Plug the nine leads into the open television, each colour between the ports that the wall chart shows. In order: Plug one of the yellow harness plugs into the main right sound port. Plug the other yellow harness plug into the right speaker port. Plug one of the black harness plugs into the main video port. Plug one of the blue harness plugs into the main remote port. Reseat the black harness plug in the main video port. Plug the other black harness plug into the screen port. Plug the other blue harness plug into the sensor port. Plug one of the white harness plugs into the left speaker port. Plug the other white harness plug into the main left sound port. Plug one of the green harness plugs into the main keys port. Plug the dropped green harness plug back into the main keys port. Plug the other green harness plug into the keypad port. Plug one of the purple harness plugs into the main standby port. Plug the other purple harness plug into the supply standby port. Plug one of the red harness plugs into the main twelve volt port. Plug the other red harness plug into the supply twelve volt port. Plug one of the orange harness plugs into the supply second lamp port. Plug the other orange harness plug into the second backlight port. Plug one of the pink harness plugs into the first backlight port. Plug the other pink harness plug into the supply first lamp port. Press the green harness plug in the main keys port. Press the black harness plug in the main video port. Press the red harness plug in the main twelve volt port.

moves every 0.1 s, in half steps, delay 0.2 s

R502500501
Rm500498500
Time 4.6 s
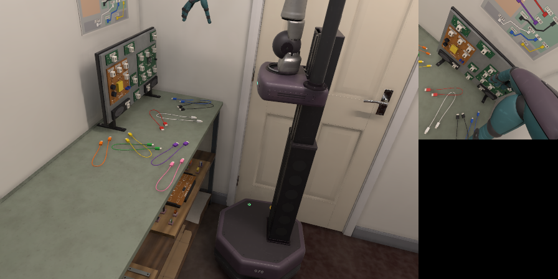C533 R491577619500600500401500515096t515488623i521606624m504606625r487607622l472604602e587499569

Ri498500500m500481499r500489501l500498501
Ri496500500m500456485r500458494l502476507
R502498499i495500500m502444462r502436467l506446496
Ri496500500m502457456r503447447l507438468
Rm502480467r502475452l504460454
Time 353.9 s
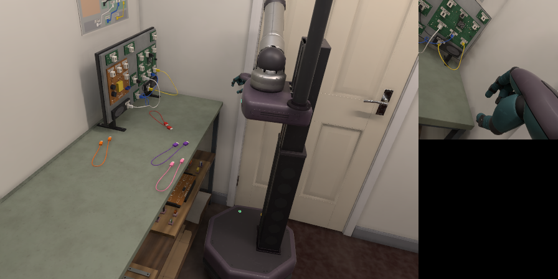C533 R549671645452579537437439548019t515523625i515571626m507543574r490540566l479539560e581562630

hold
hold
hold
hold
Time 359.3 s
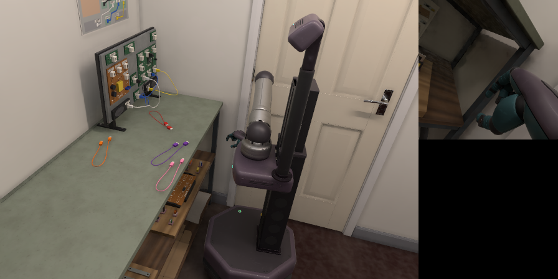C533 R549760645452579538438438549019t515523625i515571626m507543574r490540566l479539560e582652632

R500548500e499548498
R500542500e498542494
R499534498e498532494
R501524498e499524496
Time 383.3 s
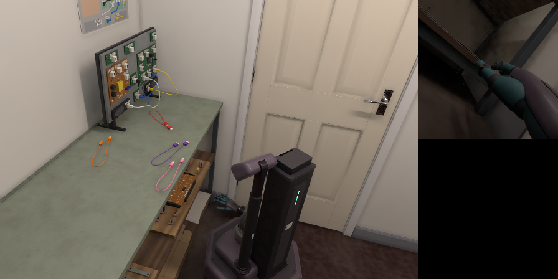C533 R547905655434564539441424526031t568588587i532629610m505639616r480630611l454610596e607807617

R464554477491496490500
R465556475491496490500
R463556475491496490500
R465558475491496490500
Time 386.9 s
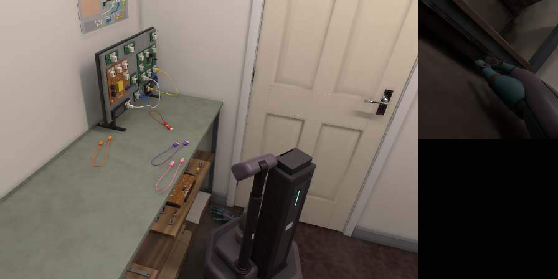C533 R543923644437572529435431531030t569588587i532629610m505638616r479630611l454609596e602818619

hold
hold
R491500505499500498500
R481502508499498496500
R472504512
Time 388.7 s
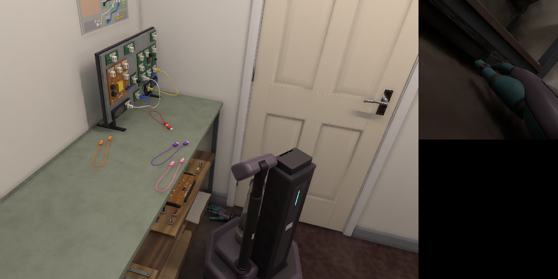C533 R536924647439574529433433531030t569588587i532629610m505638616r479630611l454609596e597818620

R491502505499502498500
R482504510
R482504510
R489500505499500498500
hold
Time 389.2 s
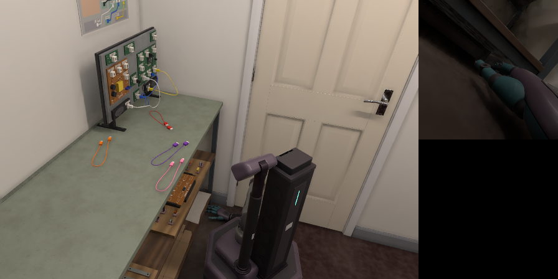C533 R534925648440575529433433532030t569588587i532629610m505638616r479630611l454609596e596818621

hold
hold
R491500505
R480502510499500498500
R470502513
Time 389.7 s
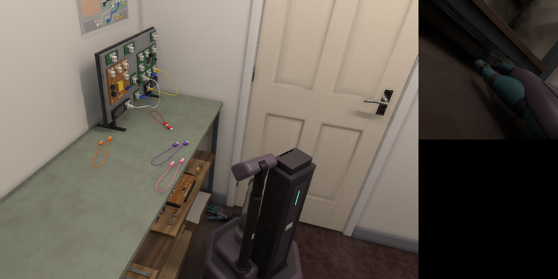C533 R533925648440575528432434532030t569588587i532629610m505638616r479630611l454609596e595818621

R469502515499500496500
R469502514
R470502513499498496500
hold
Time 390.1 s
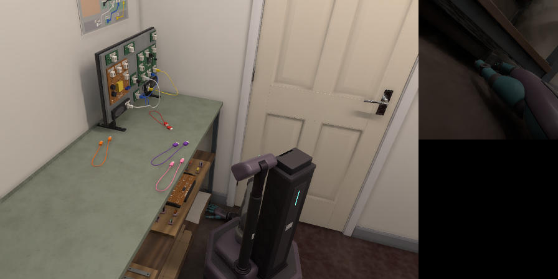C533 R529925651441576528431435532030t569588587i532629610m505638616r479630611l454609596e592818621

R489500505499500498500
hold
hold
hold
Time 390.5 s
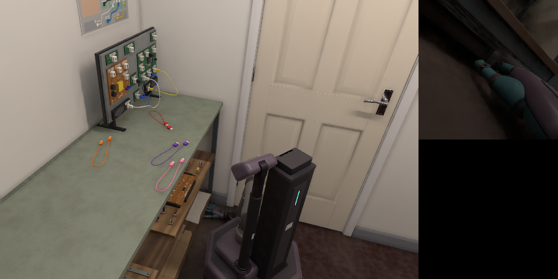C533 R526926652442577527430436532030t569588587i532629610m505638616r479630611l454609596e590818622

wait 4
R500498500
hold
hold
R493498504
R483498507
R474498512
R472498512e488504502
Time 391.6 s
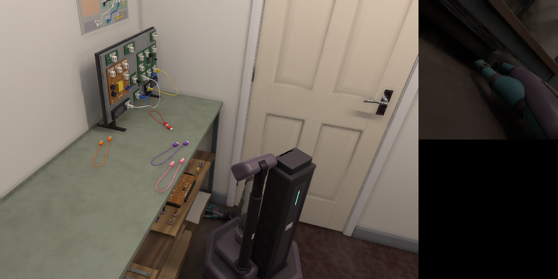C533 R525926652442577527430436533030t569588587i532629610m505638616r479630611l454609596e589818622

R470498513e490504501
R472498512
R470498513
R472498512
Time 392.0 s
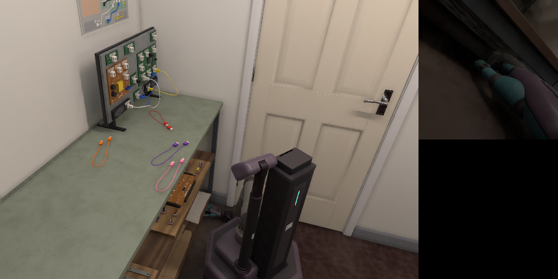C533 R521926654442577527430436533030t569588587i532629610m505638616r479630611l454609596e587818622

R479498508
hold
hold
hold
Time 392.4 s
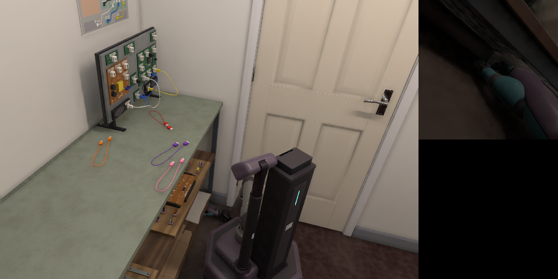C533 R517926656442577527430436533030t569588587i532629610m505638616r479630611l454609596e585819622

hold
R493498504
R484498509
R476498511
R474498512501498502500
R476498511
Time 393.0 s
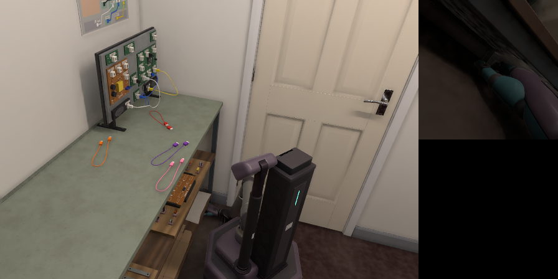C533 R516925657442577527430436533030t569588587i532629610m505638616r479630611l454609596e584819623

R476498511
R474498512
R474498512
hold
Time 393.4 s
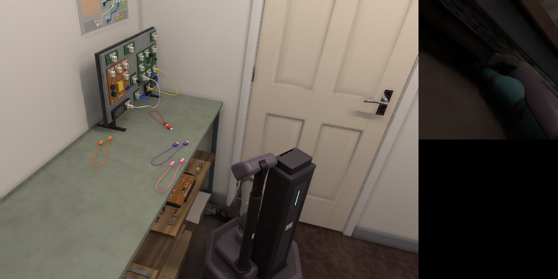C533 R512925659441576527430436532030t569588587i532629610m505638616r479630611l454609596e581820623

R491498505
hold
hold
hold
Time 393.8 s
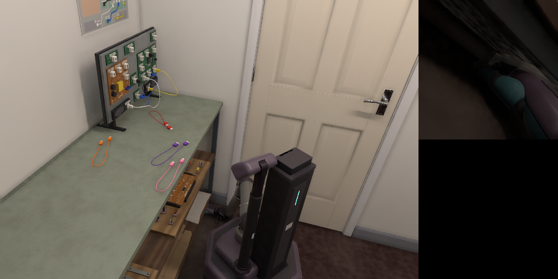C533 R509925660441577527430436532030t569588587i532629610m505638616r479630611l454609596e580820623

R491498505
R481498508502500501500
R474498512
R470498513502502501500
R470498513501502502500
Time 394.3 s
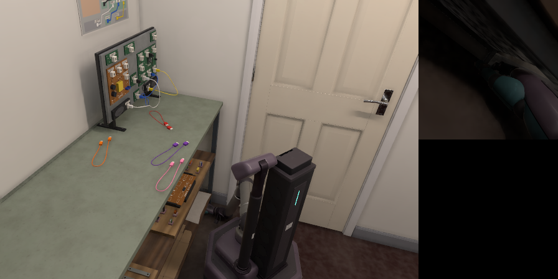C533 R507925661441576527431435532030t569588587i532629610m505638616r479630611l454609596e579821623

R472498512501502502500
R479498508
hold
hold
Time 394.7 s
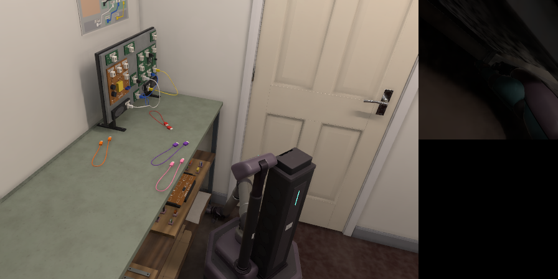C533 R502925663441576528431435532030t569588587i532629610m505638616r479630611l454609596e576822623

hold
hold
R491498505501500502500
R482498510503500503500
R472496512504500505500
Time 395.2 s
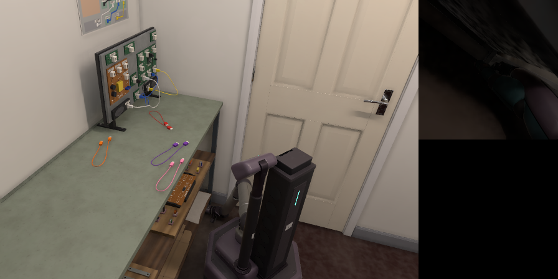C533 R501925663441575528432434532030t569588587i532629610m505638616r479630611l454609596e576823623

R470496513
R478496509501500504500
hold
hold
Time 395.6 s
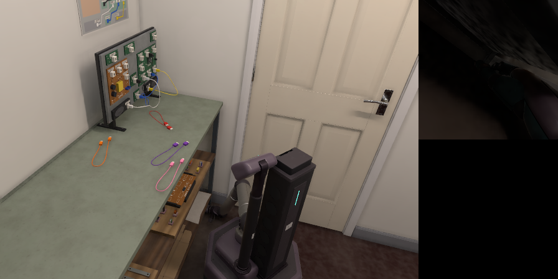C533 R497925665439574529433432531030t569588587i532629610m505638616r479630611l454609596e573825622

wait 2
R493498504
R486498508501498502500
R478496511
R478498511
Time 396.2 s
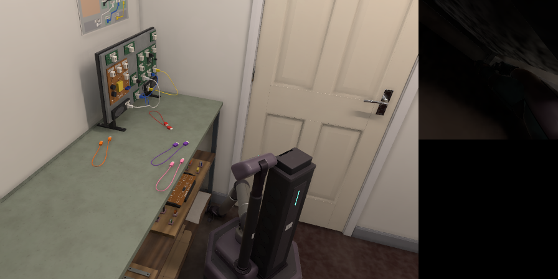C533 R496925666438573529434432531030t569588587i532629610m505638616r479630611l454609596e573825622

R478496511502500501500
R480498510
R485498506502500501500
R491498505501500502500
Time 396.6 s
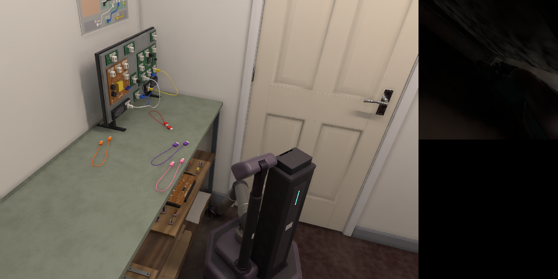C533 R492924668438573529434431530030t569588587i532629610m505638616r479630611l454609596e570827622

hold
hold
hold
R492496502501500502500
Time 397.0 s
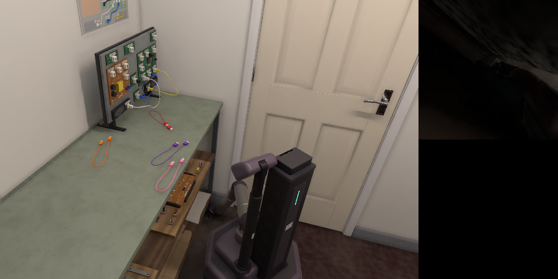C533 R491924668437572529435430530030t569588587i532629610m505638616r479630611l454609596e570827622

R485496506503502503500
R479496508e499514498
R479496508503502503500e499516498
R485496506501500504500e499514498
Re493506498
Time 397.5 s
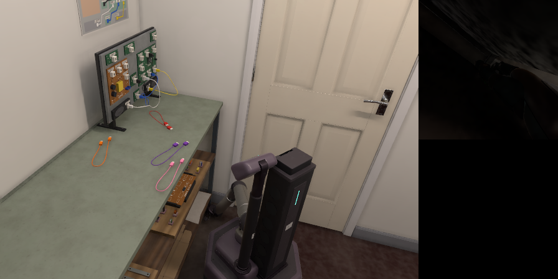C533 R489924669436571530436429530030t569588587i532629610m505638616r479630611l454609596e569829622

hold
hold
hold
R494498502
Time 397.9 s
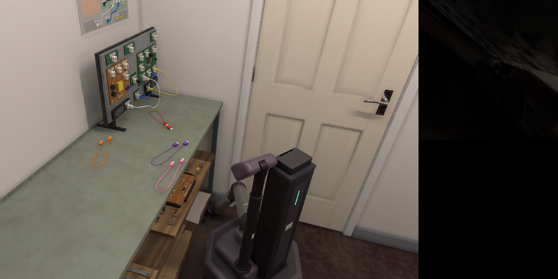C533 R487924670435570531437428529030t569588587i532629610m505638616r479630611l454609596e568830621

R489496505501500502500
R485496506501500504500
R485494506
R489496505
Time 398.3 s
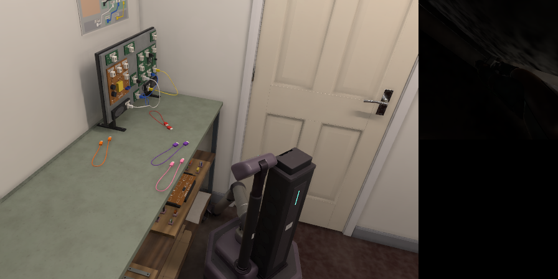C533 R486923671435569531437428529030t569588587i532629610m505638616r479630611l454609596e567830621

hold
hold
hold
R492496502502500501500
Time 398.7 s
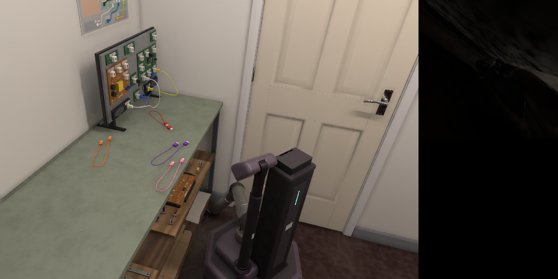C533 R484923671434568531438427529030t569588587i532629610m505638616r479630611l454609596e567831621

R485496506503500503500
R485496506
hold
R496496501
hold
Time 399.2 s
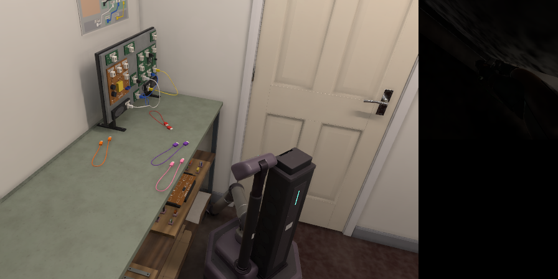C533 R482923672433567532439426528030t569588587i532629610m505638616r479630611l454609596e565832621

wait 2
R495498504499500498500
R491500505
R489500505
hold
